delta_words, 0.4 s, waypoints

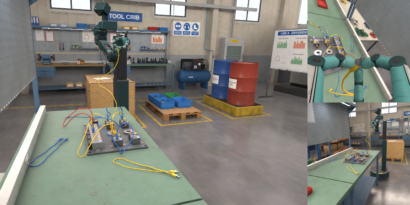R -272 31 1744, -33 37 -87, -93 0 36, 11, tips 0 -17 135, 11 7 135, -10 6 135. Base. Camera 1414, 1 24 97, 100 -2 0

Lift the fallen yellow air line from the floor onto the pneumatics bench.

R right 30 down 124 away 88 tipaway 8 cw 9 tipright 4 close 11t500511493i494491494m501491496
